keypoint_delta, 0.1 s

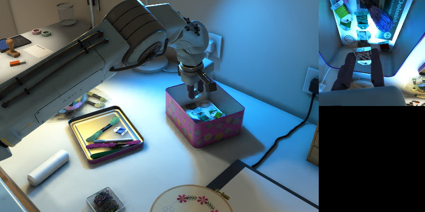R 92 585 889, 8 99 12, -72 14 -68, 30. Camera 684, -1 58 82, 100 2 0

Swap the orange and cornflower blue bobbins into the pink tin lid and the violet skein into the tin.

R461482485499494514523498523
